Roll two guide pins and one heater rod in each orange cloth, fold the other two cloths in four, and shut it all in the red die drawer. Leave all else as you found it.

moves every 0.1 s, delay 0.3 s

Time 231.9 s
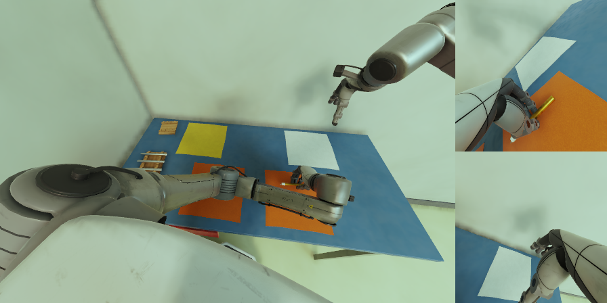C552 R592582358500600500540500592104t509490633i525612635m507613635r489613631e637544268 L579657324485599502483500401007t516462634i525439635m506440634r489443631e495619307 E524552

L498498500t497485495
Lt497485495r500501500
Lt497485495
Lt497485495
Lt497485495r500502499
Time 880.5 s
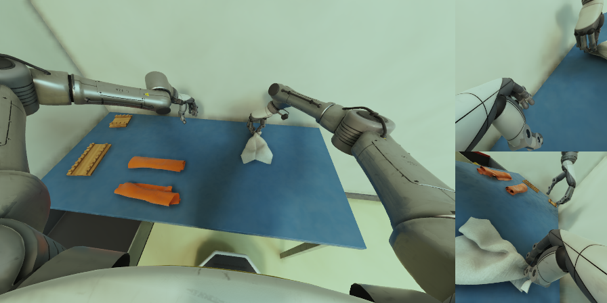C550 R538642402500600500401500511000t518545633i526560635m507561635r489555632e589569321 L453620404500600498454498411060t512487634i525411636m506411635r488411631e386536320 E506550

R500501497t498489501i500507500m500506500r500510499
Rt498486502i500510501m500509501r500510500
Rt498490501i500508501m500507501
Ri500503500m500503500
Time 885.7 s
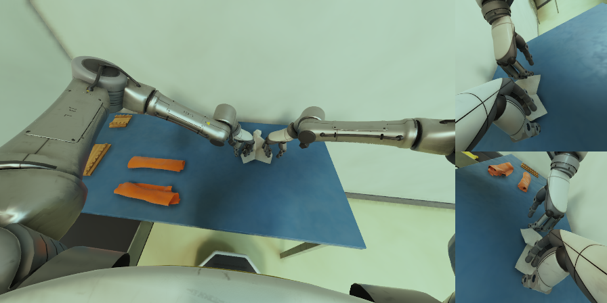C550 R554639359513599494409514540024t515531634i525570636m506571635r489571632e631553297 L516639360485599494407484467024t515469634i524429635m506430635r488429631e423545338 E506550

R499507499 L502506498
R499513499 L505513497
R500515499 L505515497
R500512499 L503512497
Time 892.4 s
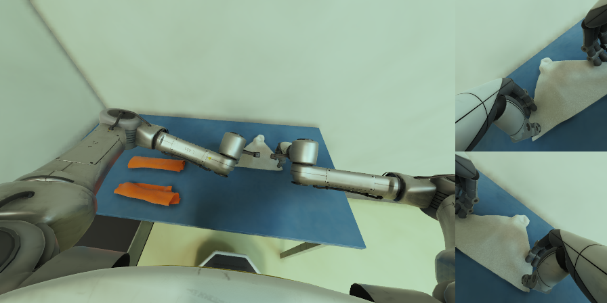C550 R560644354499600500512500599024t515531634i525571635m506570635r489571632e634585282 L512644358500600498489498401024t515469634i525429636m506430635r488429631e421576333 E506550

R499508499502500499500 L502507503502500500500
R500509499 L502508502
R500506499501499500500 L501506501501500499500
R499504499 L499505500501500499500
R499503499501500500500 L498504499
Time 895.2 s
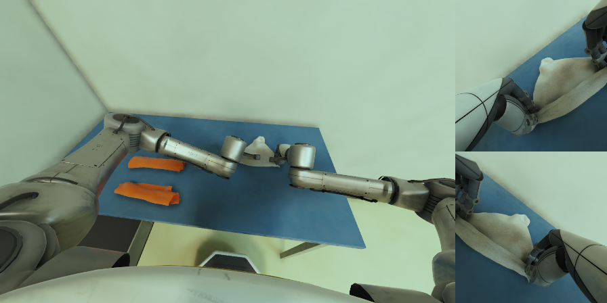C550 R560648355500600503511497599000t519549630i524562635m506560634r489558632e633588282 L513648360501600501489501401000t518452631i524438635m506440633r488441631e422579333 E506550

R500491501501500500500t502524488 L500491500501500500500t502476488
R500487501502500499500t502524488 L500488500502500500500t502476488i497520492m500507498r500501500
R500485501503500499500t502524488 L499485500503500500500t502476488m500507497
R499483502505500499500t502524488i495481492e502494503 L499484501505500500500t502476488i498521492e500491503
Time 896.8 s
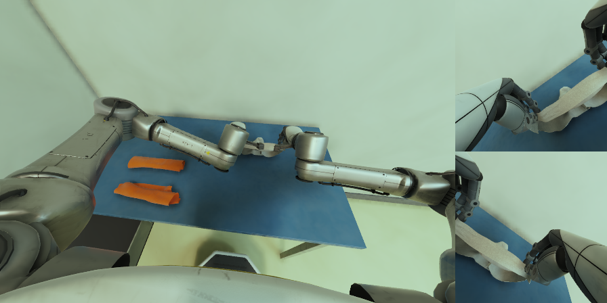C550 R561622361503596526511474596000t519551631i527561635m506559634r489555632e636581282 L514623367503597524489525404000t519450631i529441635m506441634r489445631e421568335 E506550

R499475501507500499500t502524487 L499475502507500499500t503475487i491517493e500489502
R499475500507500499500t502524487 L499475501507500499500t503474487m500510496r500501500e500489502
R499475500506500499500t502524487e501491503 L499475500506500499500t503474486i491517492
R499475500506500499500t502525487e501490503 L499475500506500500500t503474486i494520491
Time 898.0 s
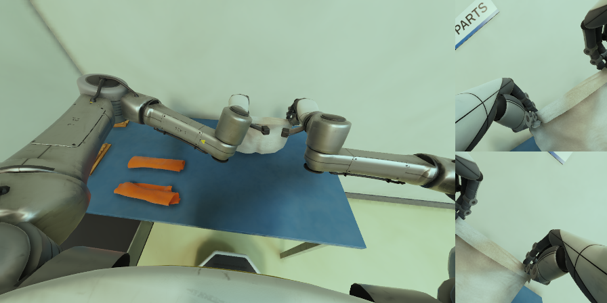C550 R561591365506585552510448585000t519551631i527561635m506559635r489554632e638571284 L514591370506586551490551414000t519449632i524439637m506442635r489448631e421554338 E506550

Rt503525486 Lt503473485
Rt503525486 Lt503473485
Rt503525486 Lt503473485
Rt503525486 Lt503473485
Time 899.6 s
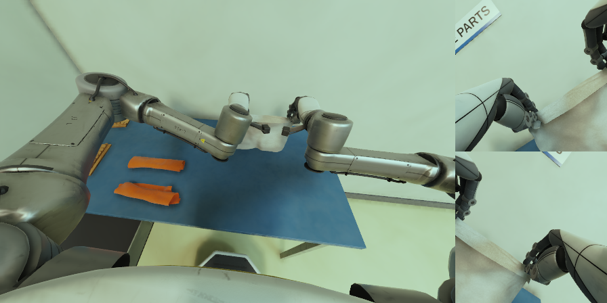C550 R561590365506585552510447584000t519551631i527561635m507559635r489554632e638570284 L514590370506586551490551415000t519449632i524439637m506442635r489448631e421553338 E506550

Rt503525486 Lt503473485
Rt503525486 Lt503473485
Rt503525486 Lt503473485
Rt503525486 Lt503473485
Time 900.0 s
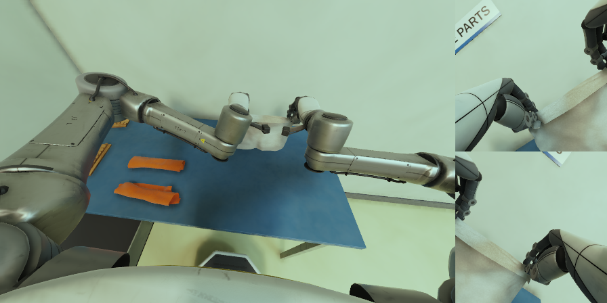C550 R561590365506585552510447584000t519551631i527561635m507559635r489554632e638570284 L514590370506586551490551415000t519449632i524439637m506442635r489448631e421553338 E506550

Rt503525486 Lt503473485
Rt503525486 Lt503473485
Rt503525486 Lt503473485
Rt503525486 Lt503473485
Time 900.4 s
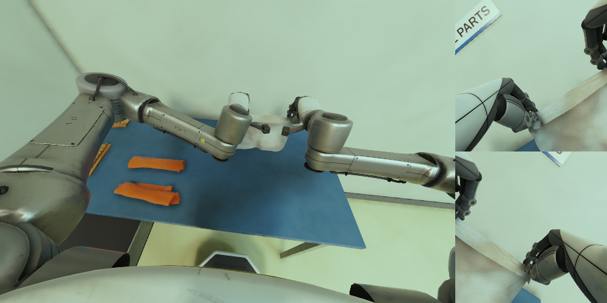C550 R561590365506585552510447584000t519551631i527561635m507559635r489554632e638570284 L514590370506586551490551415000t519449632i524439637m506442635r489448631e421553338 E506550

Rt503525486 Lt503473485
R500499505t503525486 L499499505t503473485
R501498518499500500500t503525486 L501498518499500500500t503473485
R502497529498500500500t503525486 L502497529498500500500t503473485
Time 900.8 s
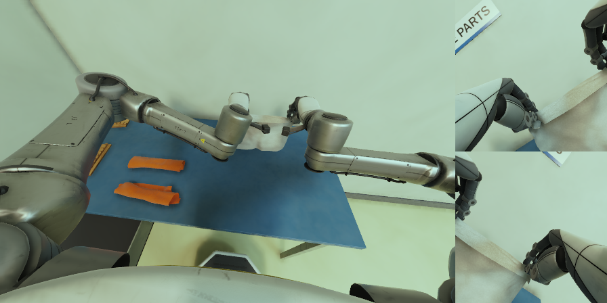C550 R561590365506585552510447584000t519551631i527561635m507559635r489554632e638570284 L514590370506586551490551415000t519449632i524439637m506442635r489448631e421553338 E506550

R503497532497500500500t503525486 L503497532497500500500t503473485
R503497530t503525486e493493512 L502498530497500500500t503473485e502493501
R503497528498500500500t503525486 L503497527498500500500t503473485
R502497526498500500500t503525486 L502497526498500500500t503473485
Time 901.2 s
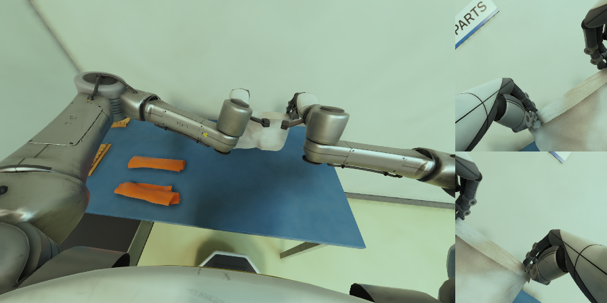C550 R562589374506586550510449586000t519551631i527561635m507559635r489554632e636569288 L515590379506587549490549414000t519449632i524439637m506442635r489448631e421552338 E506550

R502498525498500501500t503525486 L502498525498500500500t503473485
R502499525498500501500t503525486 L502498525498500500500t503473485e507497502
R503499526498500500500t503525486 L502499526498500500500t503473485e508497502
R502499526499500500500t503525486 L502499526498501500500t503473485e509498503
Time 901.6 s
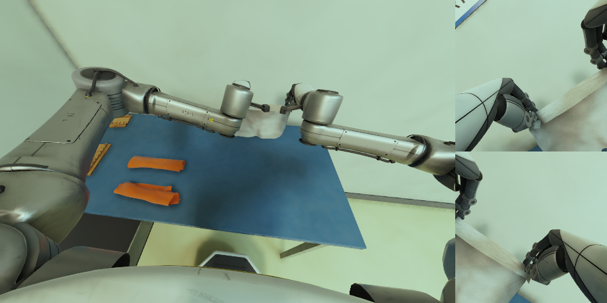C550 R564589385506588547510452587000t519551631i527561635m507559635r489554632e633566292 L516589390505589546490546412000t519449632i524439637m506442635r489448631e422550338 E506550

R502499525499500500500t503525486 L502500525t503473485e509498503
R502500522498500500500t503525486 L502500522499500500500t503473485e510501502
R502500519t503525486 L502500519498500500500t503473485e511502503
R501501514499500501500t503525486 L501501514498500500500t503473485e508501501
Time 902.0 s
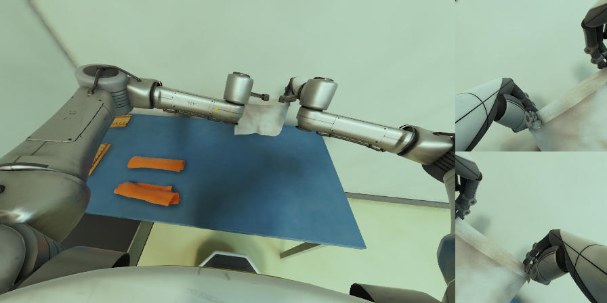C550 R565589396505590544510455589000t519551631i527561635m507559635r489554632e630565296 L517590401505590542490543410000t519449632i524439637m506442635r489448631e425548338 E506550

R500502507498500501500t503525486 L500502507498500500500t503473485
R499504499498500500500t503525486 L499505499t503473485
R498509493t503525486 L498509493499500500500t503473485
R498511488498500500500t503525486 L498511488498500500500t503473485
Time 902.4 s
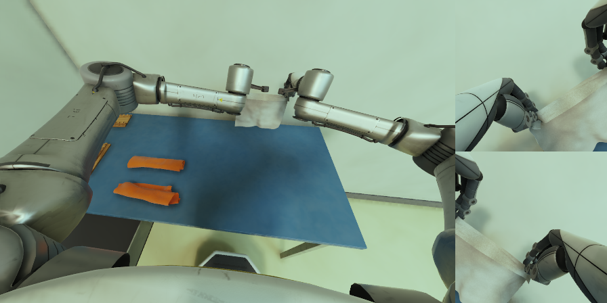C551 R566590405505591541511458590000t519551631i527561635m507559635r489554632e626564300 L519590410505592540490540409000t519449632i524439637m506442635r489448631e428548339 E506550

R497511484497500500500t503525486 L497511485497500500500t503473485
R497510482497500500500t503525486e504501496 L497510483497500500500t503473485
R497509481497500500500t503525486 L497509481497500500500t503474485
R497509481497500501500t502525486 L497509480496500500500t503474485
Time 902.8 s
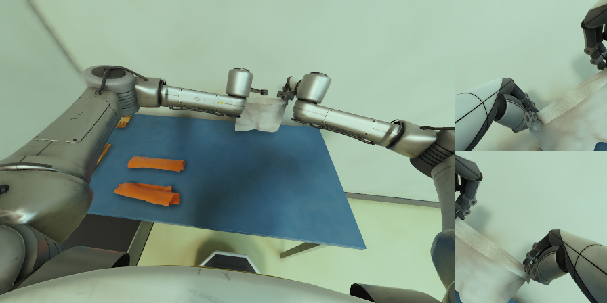C550 R566594403504592539511461591000t519551631i527561635m507559635r489554632e627566299 L518594408504593537490538408000t519449632i524439637m506442635r489448631e428550339 E506550

R497510481496500501500t502525486 L497510481496500501500t503474485e497502499
R498509485496500500500t502525486 L497509485497500501500t503474485e500502500
R498504492t502525486i494479491m499490495 L498504492t503474486e500500500
Rt502525486 Lt503473486e501502500
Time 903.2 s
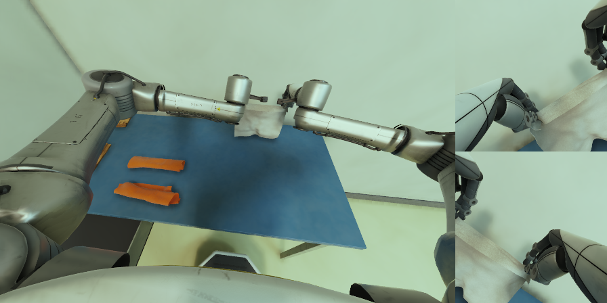C550 R565598395504594535511465593000t519551631i527561636m507559635r489554632e629566297 L518599401505594533490533406000t519449632i524439637m506442635r489448631e426552338 E506550

Rt503525486 Lt503473486
Rt503525486i502477490 Lt503473486
Rt503525486 Lt503474485
R499500497t503525486 L499500497499500500500t503474485r500501500
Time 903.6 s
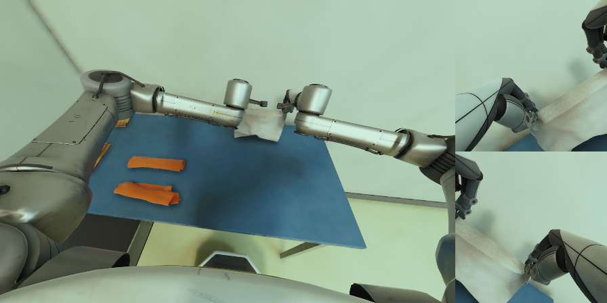C550 R564601391504595532511468594000t519550632i519563636m506557634r489554632e630567296 L517601397504595530489531405000t519449632i524439637m506442635r489448631e425552338 E506550

R499506491498500500500t503525486 L498506491498500500500t503473485
R498511485496500500500t503525486 L497511485497500500500t503473485
R497514482496500501500t503525486 L497514483496500501500t503473485
R497515482496500501500t503525486 L497515482495500501500t503473485e501505500
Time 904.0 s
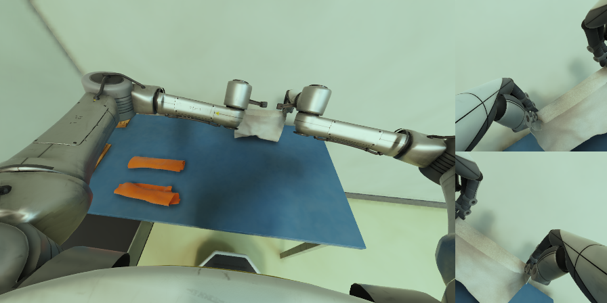C550 R564602391504595532511468594000t519550632i518563636m505557634r489554632e630567295 L517602397504595530489530405000t519449632i524439637m506442635r489448631e425553338 E506550

R498515483496500500500t503525486 L497515482495500501500t503473485e498505499
R497515483495500500500t503525486 L497514483495500501500t503473485e498506499
R497515483494500501500t503525486 L497515484495500500500t503473485e499508499
R497515483494500501500t503525486 L497516484495500500500t503474485e499508499
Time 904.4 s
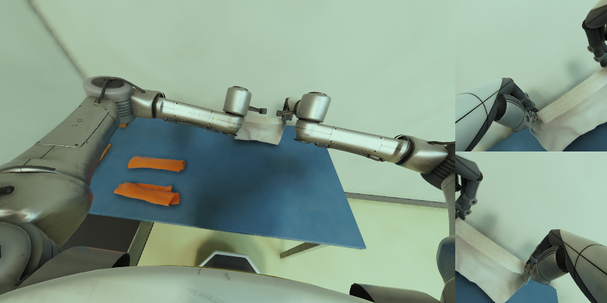C550 R564607384503596526511474596000t519550632i518563636m505557634r489554632e631570293 L516608390503597524489525404000t519449632i524439637m506442635r489449631e424555338 E506550

R497515484495500500500t503525486 L497515483494500501500t503474485
R497515484495500500500t503525486 L498515483494500501500t503473485
R497515484494500501500t503525486 L498515484494500501500t503474486
R498515484494500501500t503525486e501502498 L497515484495500501500t503474486
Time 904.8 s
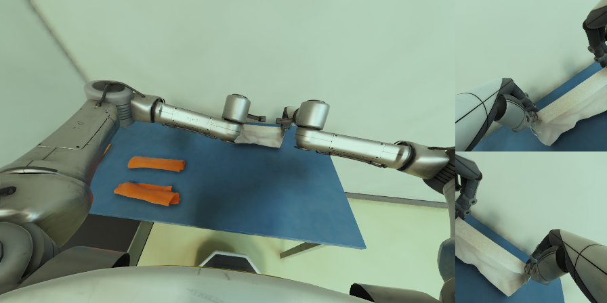C550 R563614377502598519512481598000t519550631i518563636m505557634r489554632e632571291 L515615383503598517489518402000t519449632i524439637m506442635r489449631e423558337 E506550

R497515484494500500500t503525486e501501499 L497515484494500501500t503474486
R497515484494500500500t503525487 L497515485494500501500t503474486
R497515485494500501500t503525487 L498514485494500501500t503474486
R498515485493500501500t503525487 L498515484493500500500t503474486
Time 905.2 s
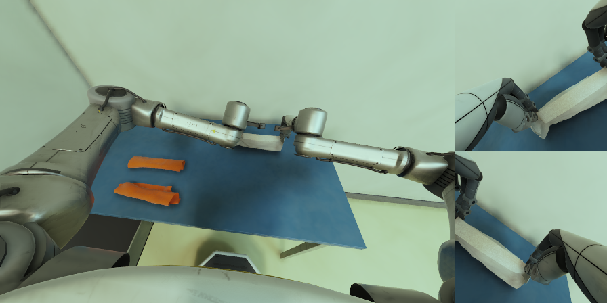C550 R562621371501599511512489599000t519550631i518563636m505557634r489554632e633573290 L515621376501600509489509401000t519449632i524439637m506442635r489449631e422561337 E506550

R498514485493500501500t503525486 L498515484493500500500t503474486e500505499
R497513486493499501500t503525486 L497514486493500501500t503474486
R497512486493499501500t503525486 L497512487494500501500t503474486
R497511487494500500500t503525487 L498511487494500501500t503474486
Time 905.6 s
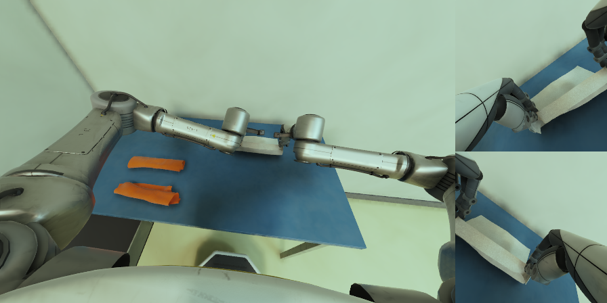C550 R561628364500600501512499599000t519551631i518563636m505557634r489554632e633575288 L514628369500600500489500401000t519449632i524439637m506442635r489449631e422565336 E506550

R498510488494500500500t503525487 L498509488494500501500t503474486
R498509489494500501500t503525487 L498508489494500501500t503474486
R499507491495500501500t503525487 L498507491494500500500t503474486
R498506491495500500500t503525486 L498507491495500500500t503474486
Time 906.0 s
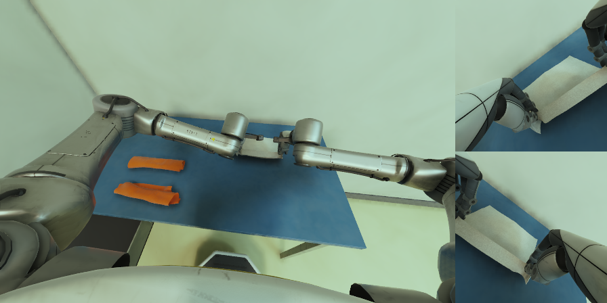C550 R560634358499600492511508599000t519551631i518563636m505557634r489554632e633576288 L513634363499600490489490401000t519449632i524439637m506442635r489449631e422567336 E506550

R498505492495500500500t503525486 L498505492495500501500t503474486
R498503493495500500500t503525486 L498504493495500501500t503474486
R499501496t502525487 L499501496t503474486
Rt502525487 Lt503474486
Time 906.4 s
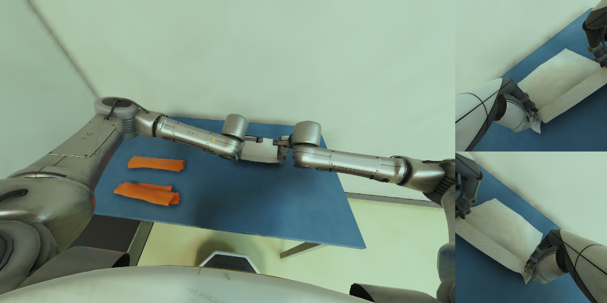C550 R560638354498599484511516598000t519551631i518564636m505557634r489554632e633577288 L513638359499598482489482402000t519449632i524439637m506442635r489449631e422568336 E506550

Rt502525487 Lt503474486
Rt502525487 Lt503474486
Rt502525486 Lt503474486
R499500499t502525486 L499500499t503474486
R499503497502500500500t502525486 L499504497501500500500t503474486
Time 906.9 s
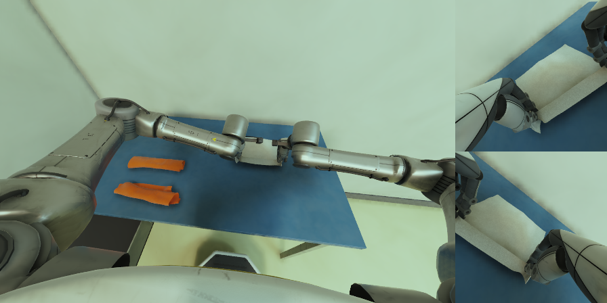C550 R560639352498598479511521597000t519551631i518564636m505557634r489554632e633577288 L513639357498597478489478403000t519449632i524439637m506442635r489449631e422569336 E506550

R499506495503500500500t502525487 L499507495503500499500t503474486
R499507494504500500500t502525487 L499507494504500499500t503474486
R499507494504500500500t502525487 L498507494504500499500t503474486
R499507495504500499500t502525486 L498508495504500500500t503474486e500504499
R499507495505500499500t502525486 L499507495505500500500t503474486e501505499
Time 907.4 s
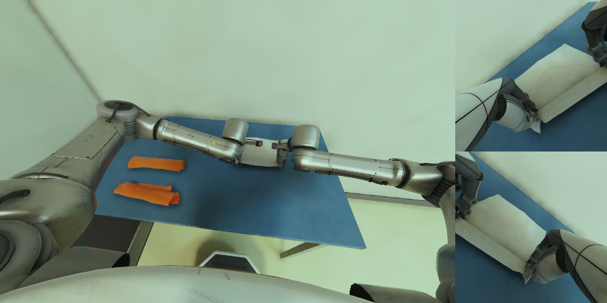C550 R560641351498599483511517598000t519551631i518564636m505557634r489554632e634579286 L512641356498598481489481402000t519449632i524439637m506442635r489449631e422571335 E506550

R499507495505500499500t502525486 L499506495506500499500t503474486
R499506495506500499500t503525486 L499506495506500499500t503474486
R498505495506500499500t502525486e500507495 L498505495506500499500t503474486
R498504495506500500500t503525486 L499505495505500499500t503474486
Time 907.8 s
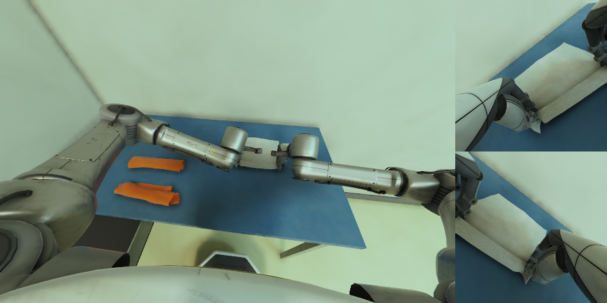C550 R560644349499599489511511599000t519551631i518564636m505557634r489554632e634582284 L512644355499599487489487401000t519449632i524439637m506442635r489449631e422573334 E506550

R499504496505500500500t503525486 L499504496505500499500t503473486
R500504497504500499500t502524487 L499504497504500500500t503474486r500499500
R499503497t501515493i503481493m500496498r500502500 L499502497t501484492i498517493m500506497r500496500
Rt499500500i504489497m501501500r500505500 L499501497t499498499i499509497m500502499r500494500
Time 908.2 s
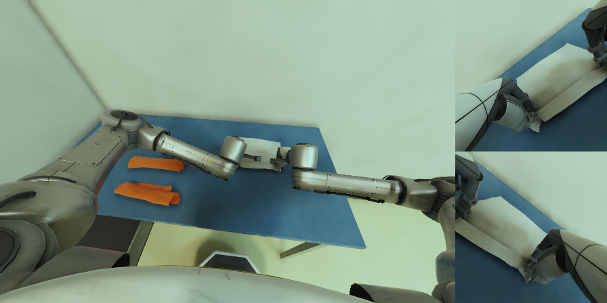C550 R559647348499600498511502599000t519551631i518564636m505557634r489554632e634586281 L512647354500600495489495401000t519449632i524439637m506442635r489449631e422577333 E506550

R499502497t497486503i505500499m501508501r500510500 L498501497t498512502i500499498m500495500r500490500
R500502496t498488503i503497499m502504501r500506500 L498501497t498510502i499502498m500498500r500494500
R500502496t497483503i503501499m501508501r500507500 L499501497500500500500t497514502i499499498m500494500r500494500
R499501496i502501500m500502501r500502500 L499500497t499507502i500498500m500497501
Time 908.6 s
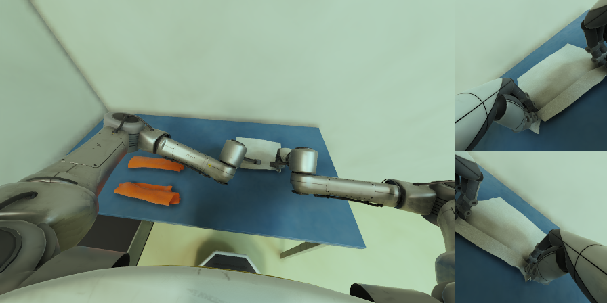C550 R559647348500600501511499599000t518549632i523564636m506559635r489559631e635588280 L512648353500600498489498401000t518451632i526438637m506442635r489443631e422579333 E506550

R499501496t498486501i502505499m500506500r500505500 L499499497t499508501i500494500m500493501r500495500
R499501496t498490501m500502500r500501500 L499499497t499505501i500496501m500496501r500497500
R499501496t498488501i500506500m500507500r500504500 L499500497t499508500i500494500m500493500r500494500
R499501496i499504501m500505500 L499500496t499504500i500499501m500497500r500498500
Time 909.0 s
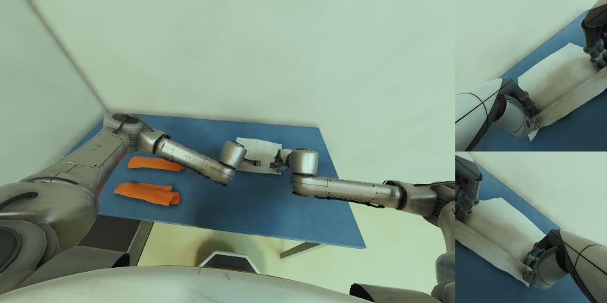C550 R559647347500600501511499599011t516537634i525563635m506564635r489565631e635588279 L512648352500600498489498401009t516462634i525438635m506437635r489437631e422579333 E506550

R499501496t498489501i499505501m500508500r500506500 L499500496t499506499i500496500m500493500r500496500
R499501496t498489500i499505500m500507500r500506500 L499500497t499508499i500493500m500491500r500494500
Ri500504500m500505500 Li500492500m500494500
Rt499494500m500501500 Lt500502500i500492500
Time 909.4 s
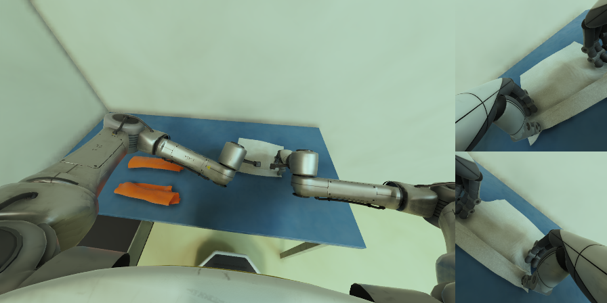C550 R559647346500600500511500599025t515528634i525569635m507570635r489569631e635588279 L512648351500600498489498401020t515469635i525433636m506432635r488432631e422579333 E506550

Rt500502500i500499500r500499500 Lt500498500r500498500
Rt501516497i499493498m500497499r500495500 Lt501493500i500502500r500502500
Rt503529493i498487496m500493498 Lt501485497i499509498m500503499r500505500
Rt504536488i498483494m500491497 L499499499t502478494i499515497m500506498
